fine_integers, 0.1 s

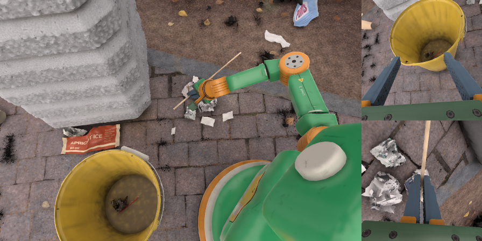R 472 -238 86, 52 -5 -85, 84 -15 52, 4. L 256 327 364, 67 -39 -63, -68 -68 -29, 80. Camera 227 98 846, 25 -27 -93, -79 -62 -4
47244,-23758,8580,20639,17441,5340,430,25635,32746,36439,24949,-12314,13153,8000

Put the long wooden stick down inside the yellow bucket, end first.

47666,-21330,11862,21746,16687,5996,144,25627,32781,36415,24947,-12317,13170,8000
